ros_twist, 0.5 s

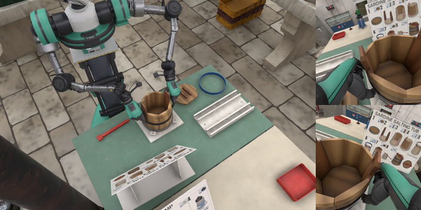R 499 127 106, -5 30 -95, 100 4 -4, 39, tips 10 11 124, 13 86 125, 6 44 69, -10 41 61, -22 40 55. L 468 303 106, 6 -35 -94, -96 -27 4, 39, tips 11 -11 124, 12 -87 125, 6 -44 67, -10 -41 59, -22 -41 54. Base. Camera 1188 -20 1287, -51 18 -84, 38 92 -3

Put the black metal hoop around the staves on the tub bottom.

right_twist: {linear: {x: 0.012, y: -0.065, z: 0.047}, angular: {x: 0.00, y: 0.00, z: 0.00}}
right_gripper: {position: 0.046}
right_thumb: {thumb_x: 0.000, thumb_y: -0.010, thumb_z: 0.001}
right_index: {index_x: -0.001, index_y: 0.010, index_z: 0.001}
right_middle: {middle_x: 0.000, middle_y: 0.000, middle_z: 0.008}
right_ring: {ring_x: 0.000, ring_y: 0.000, ring_z: 0.008}
right_little: {little_x: -0.001, little_y: 0.000, little_z: 0.007}
left_twist: {linear: {x: -0.012, y: 0.066, z: 0.048}, angular: {x: 0.00, y: 0.00, z: 0.00}}
left_gripper: {position: 0.045}
left_thumb: {thumb_x: -0.001, thumb_y: 0.011, thumb_z: 0.002}
left_index: {index_x: -0.001, index_y: -0.011, index_z: 0.000}
left_middle: {middle_x: 0.000, middle_y: 0.000, middle_z: 0.013}
left_ring: {ring_x: 0.000, ring_y: 0.000, ring_z: 0.009}
left_little: {little_x: -0.001, little_y: 0.004, little_z: 0.012}
cmd_vel: {linear: {x: 0.000, y: 0.000}, angular: {z: 0.000}}
